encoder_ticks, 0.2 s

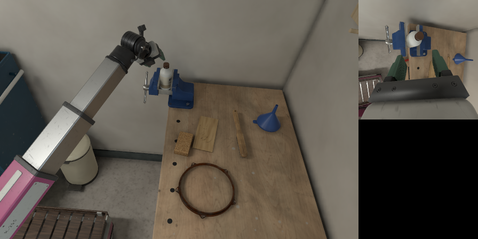R joints 31 114 194 185 0 -72 132, 765 -495 1159, 58 -35 -74, 13 -86 50, 60. Camera -159 -616 1822, 67 0 -75, 6 -100 6
2400,3346,194,185,2047,1230,3551,60

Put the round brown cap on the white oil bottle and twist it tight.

done
